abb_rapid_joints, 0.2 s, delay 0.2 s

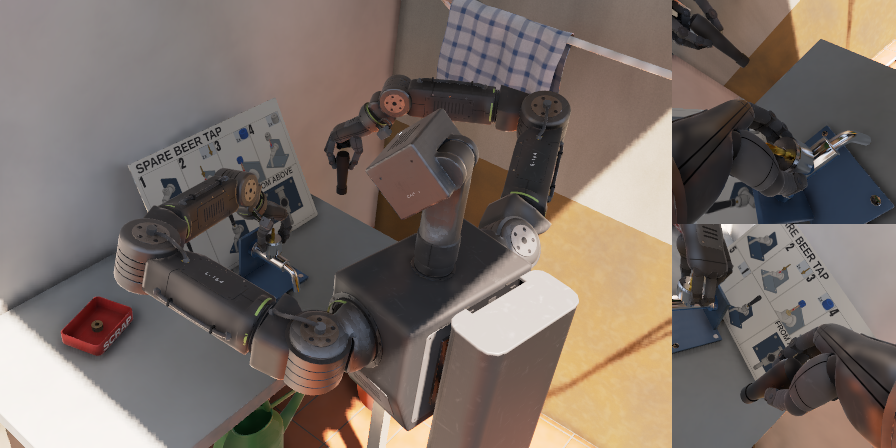R joints -49 121 55 104 109 -49 1, 534 -236 220, 0 0 -100, 79 61 0, 20, tips 13 22 104, 21 56 105, 4 55 105, -9 36 47, -19 35 43. L joints 99 26 -103 95 107 -45 -18, 503 -28 117, 1 2 -100, -18 98 2, 38, tips 12 -13 105, 20 -63 105, 6 -63 105, -8 -35 48, -18 -35 43. Torso joints 693. Base. Camera -521 727 1130, 59 -54 -60, -63 -77 6
T_ROB_R: MoveAbsJ [-49.1,120.6,54.8,104.4,108.5,-49.4,1.0], vmax, fine, tool0;
T_ROB_R: g_MoveTo 20.3;
T_ROB_R: Set_thumb [13.4,22.5,104.1];
T_ROB_R: Set_index [20.7,55.8,105.5];
T_ROB_R: Set_middle [4.1,54.8,105.1];
T_ROB_R: Set_ring [-8.7,36.0,47.0];
T_ROB_R: Set_little [-18.5,35.4,43.1];
T_ROB_L: MoveAbsJ [99.3,26.3,-103.4,95.0,107.5,-44.9,-17.6], vmax, fine, tool0;
T_ROB_L: g_MoveTo 37.6;
T_ROB_L: Set_thumb [12.3,-12.9,104.7];
T_ROB_L: Set_index [20.0,-63.3,105.3];
T_ROB_L: Set_middle [5.5,-63.1,105.5];
T_ROB_L: Set_ring [-8.1,-34.6,47.8];
T_ROB_L: Set_little [-18.3,-34.9,42.9];
Set_torso [693.0];
Set_base [0.0,0.0,0.0];

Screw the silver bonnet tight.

T_ROB_R: MoveAbsJ [-49.3,120.7,54.7,104.4,108.4,-49.2,1.0], vmax, fine, tool0;
T_ROB_R: g_MoveTo 5.3;
T_ROB_R: Set_thumb [13.8,34.5,101.0];
T_ROB_R: Set_index [19.4,49.2,103.7];
T_ROB_R: Set_middle [4.6,50.0,103.6];
T_ROB_R: Set_ring [-9.1,36.4,47.3];
T_ROB_R: Set_little [-18.2,35.4,43.1];
T_ROB_L: MoveAbsJ [108.6,22.0,-112.7,108.7,65.4,-51.3,69.0], vmax, fine, tool0;
T_ROB_L: g_MoveTo 41.4;
T_ROB_L: Set_thumb [12.8,-12.1,104.8];
T_ROB_L: Set_index [20.1,-65.9,105.3];
T_ROB_L: Set_middle [5.6,-65.7,105.4];
T_ROB_L: Set_ring [-8.1,-34.1,50.8];
T_ROB_L: Set_little [-18.3,-33.4,45.4];
Set_torso [694.9];
Set_base [0.0,0.1,0.0];
